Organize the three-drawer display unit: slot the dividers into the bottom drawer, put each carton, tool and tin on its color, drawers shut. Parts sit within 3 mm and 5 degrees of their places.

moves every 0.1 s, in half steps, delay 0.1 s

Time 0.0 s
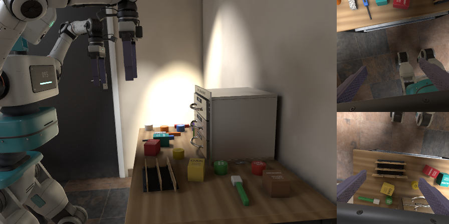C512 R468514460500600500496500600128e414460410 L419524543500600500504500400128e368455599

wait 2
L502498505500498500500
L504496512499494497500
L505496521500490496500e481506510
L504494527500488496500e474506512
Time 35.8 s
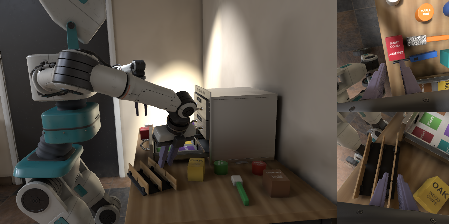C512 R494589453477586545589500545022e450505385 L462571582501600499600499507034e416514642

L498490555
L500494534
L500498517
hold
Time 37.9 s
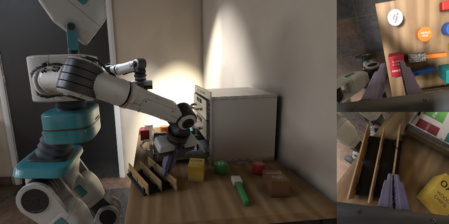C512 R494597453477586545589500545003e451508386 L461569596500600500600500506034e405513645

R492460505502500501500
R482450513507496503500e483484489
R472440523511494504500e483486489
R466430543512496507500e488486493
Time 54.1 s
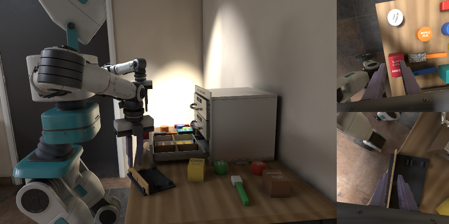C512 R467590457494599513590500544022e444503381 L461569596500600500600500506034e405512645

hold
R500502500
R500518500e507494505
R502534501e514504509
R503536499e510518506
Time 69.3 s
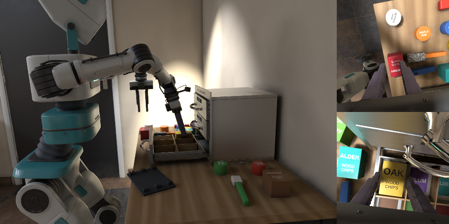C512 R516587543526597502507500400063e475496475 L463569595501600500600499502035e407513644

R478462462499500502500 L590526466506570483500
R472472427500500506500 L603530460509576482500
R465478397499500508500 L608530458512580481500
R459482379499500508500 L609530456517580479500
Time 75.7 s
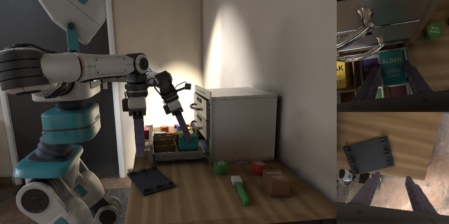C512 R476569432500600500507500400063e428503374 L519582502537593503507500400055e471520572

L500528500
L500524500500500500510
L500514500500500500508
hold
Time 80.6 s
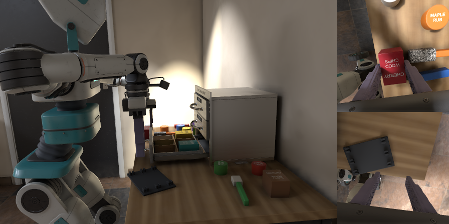C512 R476569432500600500507500400063e428503374 L465593586500600500600500509055e414524642

L537456465502476494500
L555452446501466492500
L567448431501458487500e590502460
L575450415499450487500
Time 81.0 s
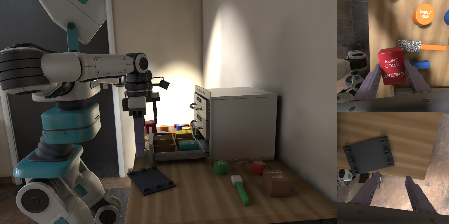C512 R476569432500600500507500400063e428503374 L474583577505600501596495529055e424525638

L575456405496444488500
L565466397494442489500e599494420
L555474390493442491500e590480417
R500500500 L543482384493440495500e585472406
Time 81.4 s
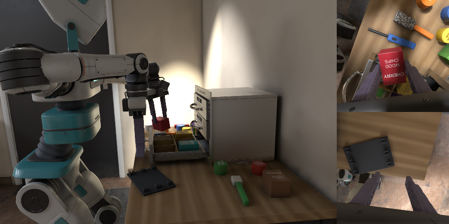C512 R476569432500600500507500400063e428503374 L489575556512599503575489565055e447525623

L530490377492438499500e575472400
L517500372490438503500e562486393
L507508370491438507500e552500387
L499516373492438510500
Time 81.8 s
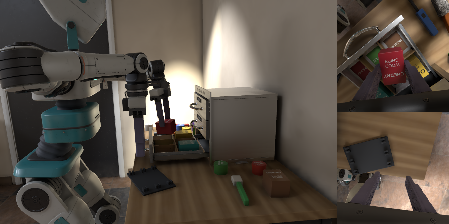C512 R476569432500600500507500400063e428502374 L495573529510599503538494592055e464520600

L495522380492442510500
L493526401493454508500
L494530425495466507500
L498530454497478503500
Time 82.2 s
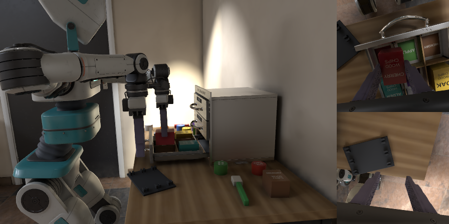C512 R476569431500600500507500400063e428503374 L494578505502600501500499600055e470522577

L500528478497490501500
L500516494
hold
L500500500500500500500
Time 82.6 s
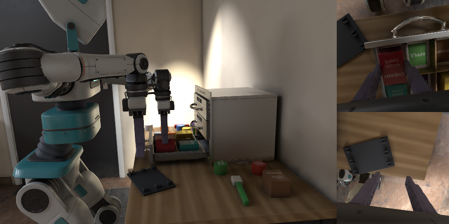C512 R476569432500600500507500400063e428503374 L493583500501600500493500600055e470525571

hold
L499502502
L499514502
L500528500
L500532500
L500528500500500500510
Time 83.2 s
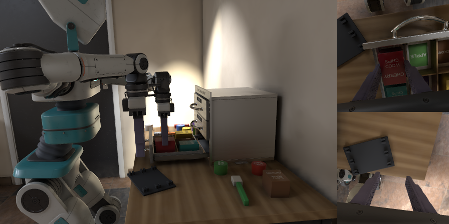C512 R476569432500600500507500400063e428503374 L493586501500600500493500600055e470527571

L500516500500500500508
L500506500
hold
hold
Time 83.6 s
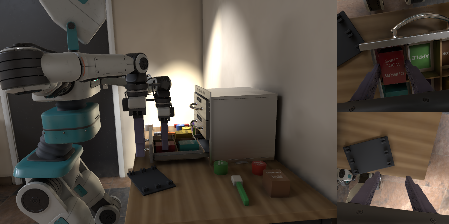C512 R476569432500600500507500400063e428503374 L493590501500600500493500600065e469528571

hold
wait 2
L500478500
L501456503
L499450513
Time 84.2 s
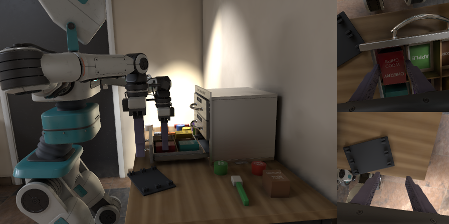C512 R476569432500600500507500400063e428503374 L493588501500600500493500600063e469528571

L496458528
L495468558
L492474589e489472590
L488478609e479474605
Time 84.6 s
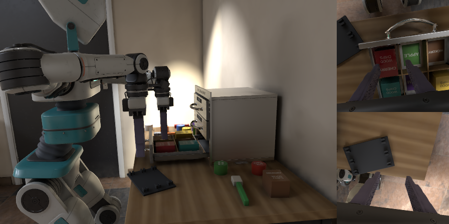C512 R476569431500600500507500400063e428503374 L493579507501600500493500600063e470524578

L486480619e466488611
L485484623499500502500e456492609
L485484623
L487484624
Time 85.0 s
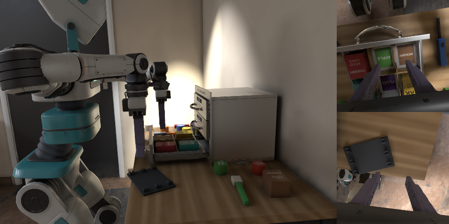C512 R476569432500600500507500400063e428503374 L490575532501600499493501600063e463520602

L487484624
L486486619
L487486611
L489488594
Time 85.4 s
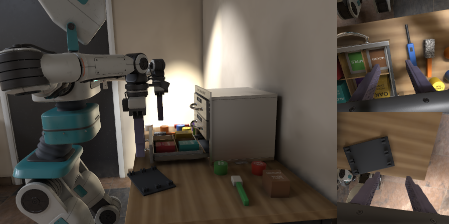C512 R476569432500600500507500400063e427503374 L487571559501600499493501600063e448518622

L492490576
L495494552
L496496533
L498498516
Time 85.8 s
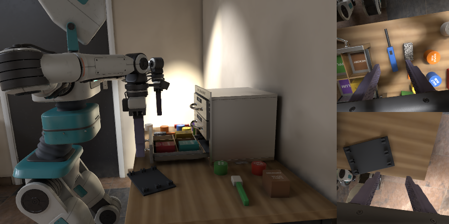C512 R476569432500600500507500400063e428503374 L486569576500600499493501600063e437517632

hold
hold
hold
B500500497
B500500487
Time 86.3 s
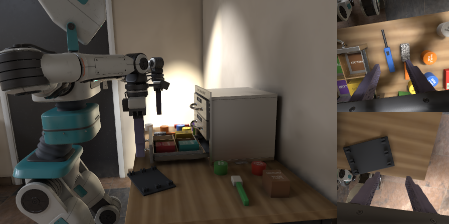C512 R476569432500600500507500400063e428503374 L485569578500600500493500600063e436517633

B500500473
R499500497 L501500498 B500500459
L501500496 B500500447
B500500438
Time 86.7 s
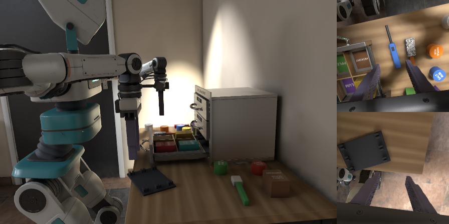C512 R470569425500600500500500400063e418503371 L491569570500600500500500600063e445517629

R498500499500502500500 B500500431
B500500428
B500500427
B500500430
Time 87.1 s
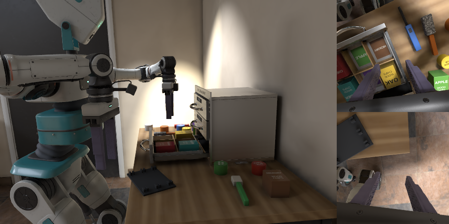C512 R452569410500600500479500402063e389503368 L501569548500600500521500598063e469517614

B500500435
B500500444
B500500454
R502500501 B500500467
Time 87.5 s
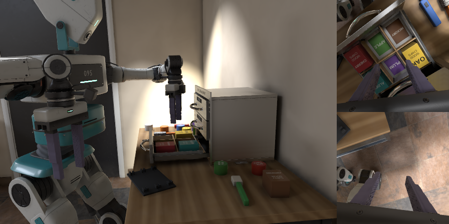C512 R431569399500600500460500408063e362503370 L507569524500600500539500592063e488517595

B500500481
R502500501 L501500503
R502500501500498500500
L499500502
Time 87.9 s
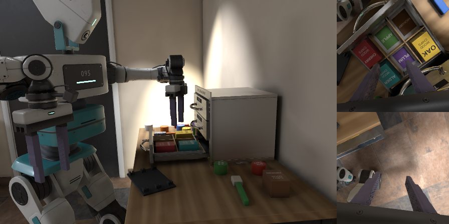C512 R424569396500600500454500411063e353503372 L508569516500600500546500589063e494517589

hold
hold
hold
L506500524499494497511
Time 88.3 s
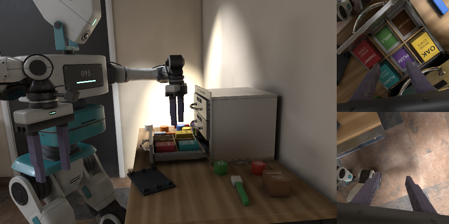C512 R424569396500600500455500411063e353503372 L508569517500600500545500589063e494517589

L512502554495488496500
L517502584491480495500
L524502606490474492500
L528504618490472492500
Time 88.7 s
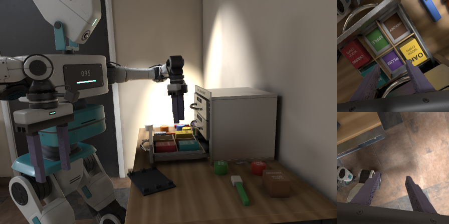C512 R424569396500600500455500411063e353503372 L511569530504600495535503594070e487516600

L526506621490472494500
L528508622489470496500
L531512621491470496500
L533516620491468501500
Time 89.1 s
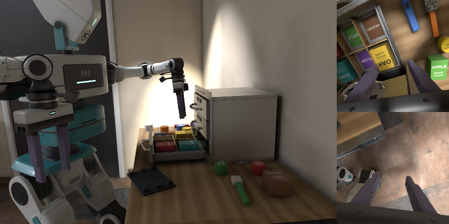C512 R424569396500600500455500411063e353503372 L518570556510599488514510599074e466513621

L537520617492468503500
L542526615495466509500
L547528612496464511500
L555532609501462515500
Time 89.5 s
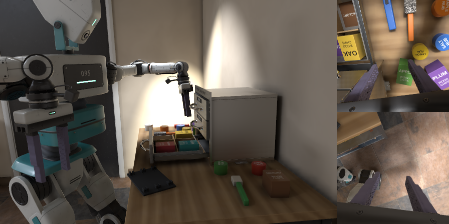C512 R424569396500600500455500411063e353503372 L526575582509598485488516598074e454509627

L556534605503462520500
L557532597505464521500
L556530588507466520500
L552526576511470517500e578526448
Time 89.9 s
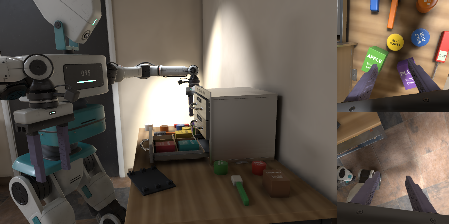C512 R424569396500600500455500411063e353503372 L538582604498599487460511591074e463513623

L545524562509474514500e576516441
L532516544509480510500
L522510528508488507500
L512504513505494504500
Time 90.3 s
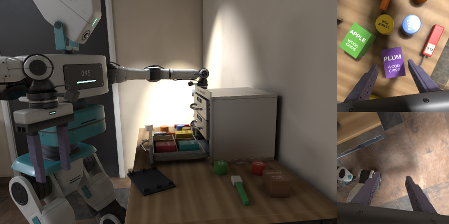C512 R425569396500600500455500411063e353503372 L546587617490599491444502583074e478517611

hold
L502500501
hold
hold
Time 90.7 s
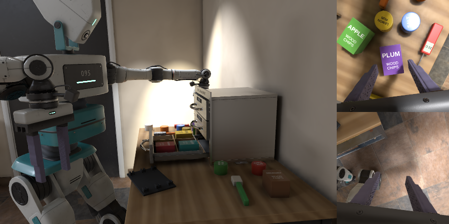C512 R424569396500600500455500411063e353503372 L548587618489599492442500582074e482517607

L503518499
L503534499
L503538499
L500532500500500500478
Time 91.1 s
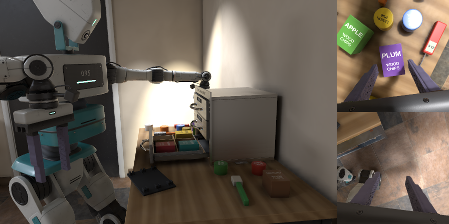C512 R424569396500600500455500411063e353503372 L548592618489599492442500582074e482519606

L500520500
hold
hold
L500500500
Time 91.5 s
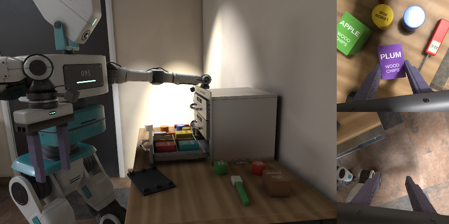C512 R424569396500600500455500411063e353503372 L548595618489599492442500582055e483520605

hold
L500500500500500500496
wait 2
L498484499500502500500
L495466496499510497500
L486450482496530494500
L474446467495552490500
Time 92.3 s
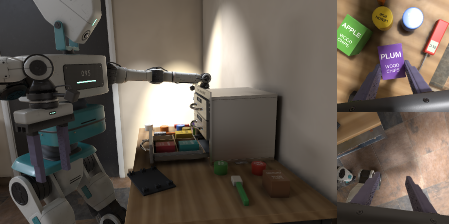C512 R425569396500600500455500411063e353503372 L548592617489599492445500583055e481519607

L463446456494568487500
L457452449494578487500
L452458441494584487500
L449464433495586485500
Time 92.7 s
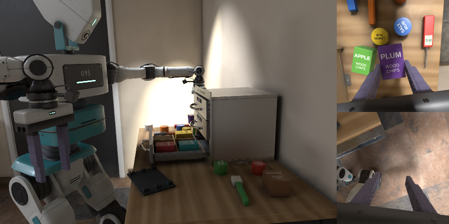C512 R424569396500600500455500411063e353503372 L540581609495600494490506599055e469514619

L446470430497586486500
L445476425499588487500
L447482422501588485500
L445484419503588486500
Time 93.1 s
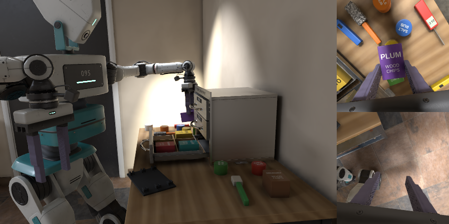C512 R424569396500600500455500411063e353503372 L529574594503600493553504585055e457510626

L446486417505588487500
L449488414506588490500e494502504
L454490414508588490500e512508496
L458492413510586491500e523508490
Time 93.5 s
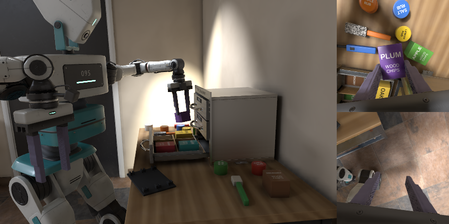C512 R424569396500600500455500411063e353503372 L517571576509599494594493535055e452509628

L461494412512586492500e539510483
L463496411511586494500
L470496409512586496500
L475500409514586497500
